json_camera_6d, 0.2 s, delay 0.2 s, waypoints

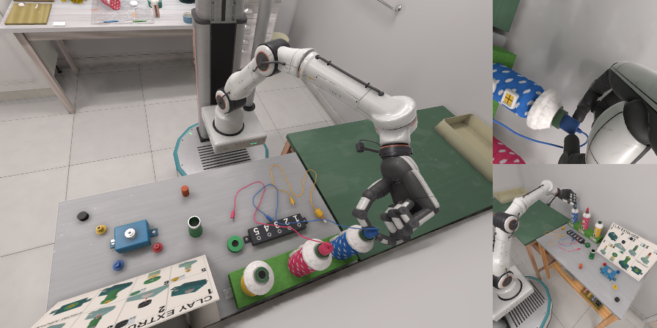R 294 170 514, -64 76 -12, 77 64 -4, 11, tips 25 43 154, 26 86 157, 9 64 88, -14 61 79, -31 59 72. Base. Camera 698, 13 -57 -81
{"arm": {"position": [0.294, 0.170, 0.514], "rotation": [-0.045, 0.123, 0.991, 0.767, 0.640, -0.045], "gripper": 0.011, "thumb": [0.025, 0.043, 0.154], "index": [0.026, 0.086, 0.157], "middle": [0.009, 0.064, 0.088], "ring": [-0.014, 0.061, 0.079], "little": [-0.031, 0.059, 0.072]}, "base": [0.000, 0.000, 0.000]}

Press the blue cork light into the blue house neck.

{"arm": {"position": [0.302, 0.141, 0.528], "rotation": [0.052, 0.140, 0.989, 0.756, 0.641, -0.131], "gripper": 0.015, "thumb": [0.025, 0.042, 0.154], "index": [0.024, 0.092, 0.156], "middle": [0.009, 0.063, 0.101], "ring": [-0.014, 0.057, 0.091], "little": [-0.031, 0.057, 0.078]}, "base": [0.000, 0.000, 0.000]}
